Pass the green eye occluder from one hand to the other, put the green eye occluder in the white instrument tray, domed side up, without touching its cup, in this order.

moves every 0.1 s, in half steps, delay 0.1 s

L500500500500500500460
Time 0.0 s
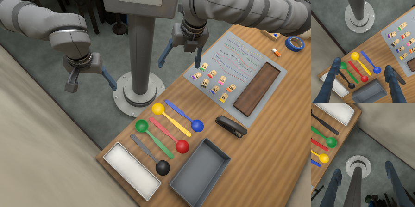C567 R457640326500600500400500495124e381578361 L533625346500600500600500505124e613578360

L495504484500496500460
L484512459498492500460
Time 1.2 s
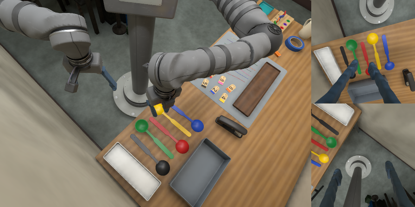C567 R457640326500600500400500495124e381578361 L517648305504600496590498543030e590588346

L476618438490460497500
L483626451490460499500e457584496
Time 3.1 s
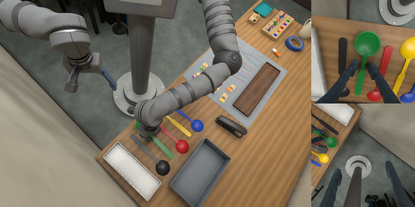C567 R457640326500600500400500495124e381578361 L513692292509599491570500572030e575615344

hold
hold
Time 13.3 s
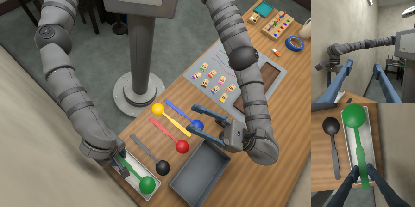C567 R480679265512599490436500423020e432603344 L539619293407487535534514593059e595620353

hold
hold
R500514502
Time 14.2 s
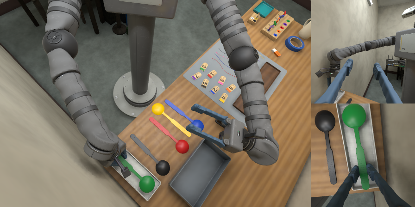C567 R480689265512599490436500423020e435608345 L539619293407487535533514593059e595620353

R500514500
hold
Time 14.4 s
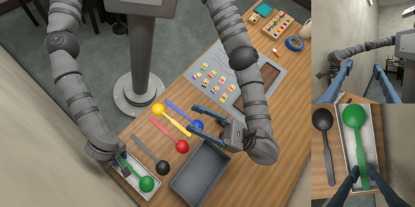C567 R480690265512599490436500423020e436609345 L539619293407487535533514593059e595620353

hold
hold
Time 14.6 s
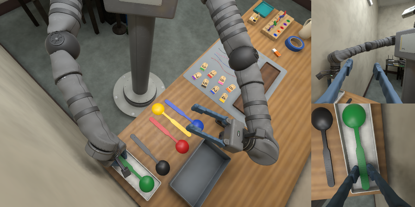C567 R480691265512599490436500423020e436609345 L539619293407487535533514593059e595620353

R500500500500500500514
hold
hold
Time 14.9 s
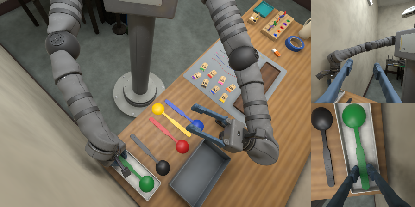C567 R480691265512599490436500423020e436609345 L539619293407487535533514593059e595620353

hold
R500498500
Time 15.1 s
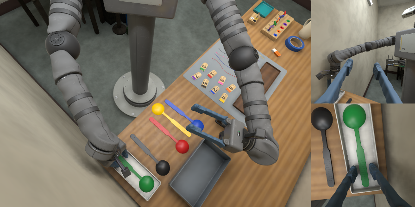C567 R480691265512599490436500423034e436609345 L539619293407487535533514593059e595620353

R500490500
R500476500e489480495
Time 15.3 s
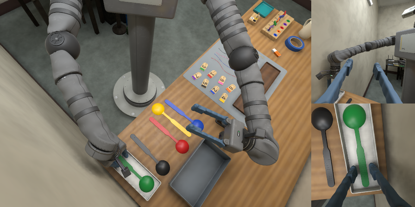C567 R480690265512599490436500423034e435609345 L539619293407487535533514593059e595620353

R500452500
R498428502500500500525
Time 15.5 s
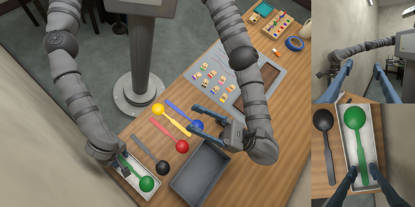C567 R480688265512599490436500423034e435608345 L539619293407487535533514593059e595620353

R496402502
R494386505
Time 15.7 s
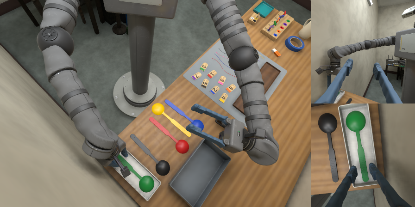C567 R480679265512599489436500423034e431603344 L539619293407487535533514593059e595620353

R492390505
R495410507
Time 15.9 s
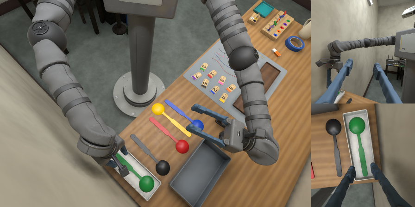C567 R480671266512599489436500423055e429600344 L539619293407487535533514593059e595620353

R496446504
hold
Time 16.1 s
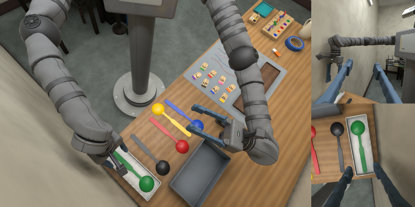C567 R479664266512599489436500423059e426595343 L539619293407487535533514593059e595620353

R498494500
hold
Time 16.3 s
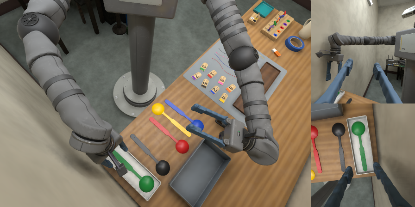C567 R479662266512599490436500423059e426594343 L539619293407487535533514593059e595620353

hold
hold
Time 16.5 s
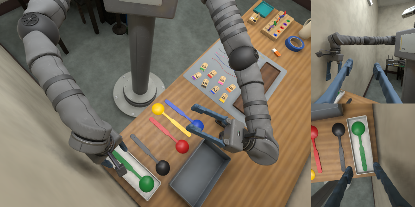C567 R479662266512599490436500423059e426594343 L539619293407487535533514593059e595620353

hold
hold
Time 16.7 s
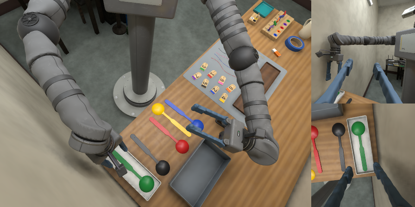C567 R479662266512599490436500423059e426594343 L539619293407487535533514593059e595620353

hold
hold
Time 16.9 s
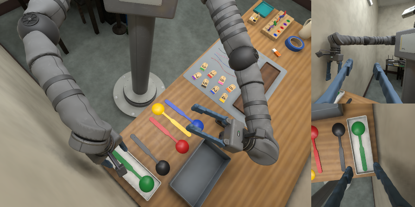C567 R479662266512599490436500423059e426594343 L539619293407487535533514593059e595620353

hold
hold
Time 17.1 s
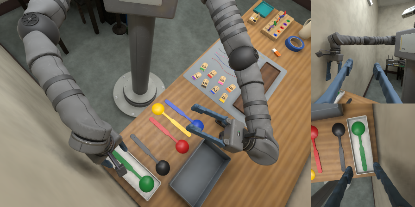C567 R479662266512599490436500423059e426594343 L539619293407487535533514593059e595620353

done
